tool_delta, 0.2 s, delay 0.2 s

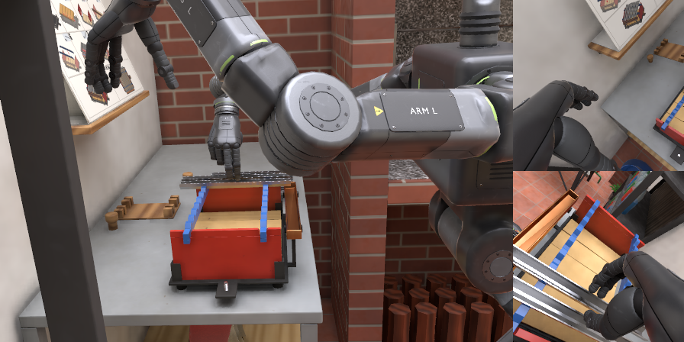R -71 372 1128, 0 100 6, -5 6 -100, 23, tips 15 25 124, 24 63 126, 7 63 125, -11 43 56, -22 42 51. L -182 96 750, 12 98 16, 89 -3 -46, 96, tips 15 12 123, 21 -106 124, 4 -106 125, -13 -107 122, -28 -104 102. Base. Camera 1364, -1 31 95, 100 5 0

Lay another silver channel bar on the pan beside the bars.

R504409498499500499501t500502501i500503500m500503500r500498506l501498505 L501500500500500500500 B500500500
